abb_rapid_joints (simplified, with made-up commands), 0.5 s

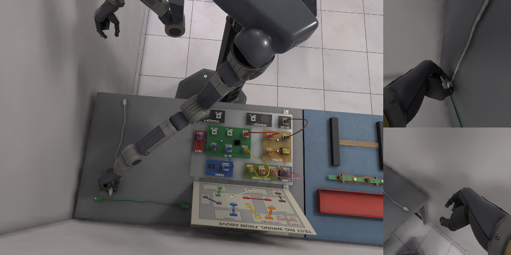R joints 5 10 25 134 21 -106 10, 392 -255 236, 14 36 -92, 94 -35 0, 18, tips 15 24 124, 15 69 125, 6 43 74, -10 40 66, -21 39 60. L joints -2 41 9 35 -18 -20 -45, 728 263 13, 41 58 -70, -82 58 0, 7, tips 15 -31 125, 15 -62 126, 6 -44 74, -10 -40 66, -21 -39 59. Torso joints 649. Base. Camera 441 456 1206, -13 -20 -97, -86 52 1
T_ROB_R: MoveAbsJ [5.4,10.2,24.6,133.7,21.1,-106.2,9.9], v10, fine, tool0;
T_ROB_R: g_MoveTo 17.6;
T_ROB_R: Set_thumb [15.1,23.8,124.0];
T_ROB_R: Set_index [15.2,69.4,125.4];
T_ROB_R: Set_middle [6.2,43.4,74.3];
T_ROB_R: Set_ring [-9.8,40.4,66.1];
T_ROB_R: Set_little [-21.2,39.2,59.6];
T_ROB_L: MoveAbsJ [-2.3,40.5,9.3,34.9,-18.4,-19.7,-44.8], v10, fine, tool0;
T_ROB_L: g_MoveTo 7.3;
T_ROB_L: Set_thumb [14.8,-30.6,124.6];
T_ROB_L: Set_index [15.4,-62.2,126.0];
T_ROB_L: Set_middle [6.2,-43.7,74.2];
T_ROB_L: Set_ring [-9.6,-40.0,65.5];
T_ROB_L: Set_little [-21.5,-39.2,59.1];
Set_torso [649.1];
Set_base [0.0,0.0,0.0];

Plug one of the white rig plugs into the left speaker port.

T_ROB_R: MoveAbsJ [5.3,10.3,24.5,133.7,21.1,-106.2,9.9], v10, fine, tool0;
T_ROB_R: g_MoveTo 17.1;
T_ROB_R: Set_thumb [15.3,23.9,124.0];
T_ROB_R: Set_index [15.5,68.8,124.9];
T_ROB_R: Set_middle [6.0,43.4,74.1];
T_ROB_R: Set_ring [-9.9,40.4,66.3];
T_ROB_R: Set_little [-21.0,39.1,59.9];
T_ROB_L: MoveAbsJ [-2.2,40.5,9.2,35.0,-18.1,-19.9,-45.1], v10, fine, tool0;
T_ROB_L: g_MoveTo 0.0;
T_ROB_L: Set_thumb [15.9,-39.1,123.0];
T_ROB_L: Set_index [17.6,-50.2,124.1];
T_ROB_L: Set_middle [6.0,-43.9,73.7];
T_ROB_L: Set_ring [-9.7,-40.1,65.6];
T_ROB_L: Set_little [-21.0,-39.2,58.8];
Set_base [-0.2,0.1,0.0];
